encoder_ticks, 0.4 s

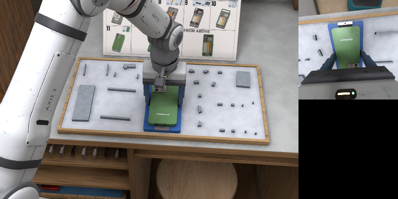R joints 24 38 105 0 38 -30, 545 -213 45, 0 0 -100, -11 99 0, 81. Torso joints 535. Base. Camera -281 -346 912, 68 14 -72, 19 -98 -1
2319,2477,3240,2050,2476,1702,81,535,0,0,2048

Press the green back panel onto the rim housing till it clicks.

2319,2468,3239,2050,2485,1702,81,535,0,0,2048
